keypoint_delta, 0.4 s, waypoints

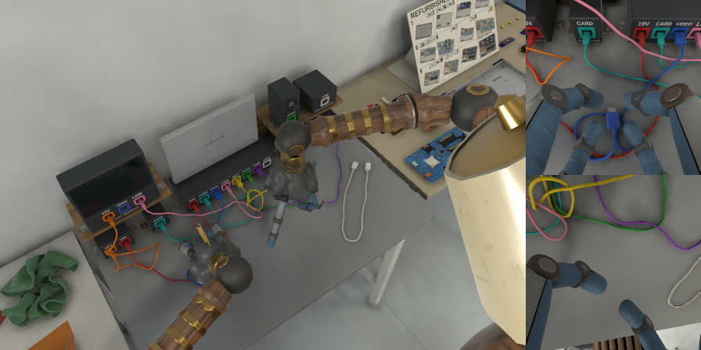R 33 1077 709, 0 100 0, 90 0 -44, 28, tips 0 -24 163, 145 0 159, 0 23 163, -146 0 158. L -216 1099 583, -39 71 59, 30 -50 81, 42, tips 0 30 179, 30 0 179, 0 -32 180, -32 0 180. Base. Camera 1184, -4 80 60, 100 5 0

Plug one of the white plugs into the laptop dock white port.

R500500500496500502504500498t500500500i502500499m500501501r501500500 L496474507496507486506491513t500492499i493500499m500508499r509500499 B500500500
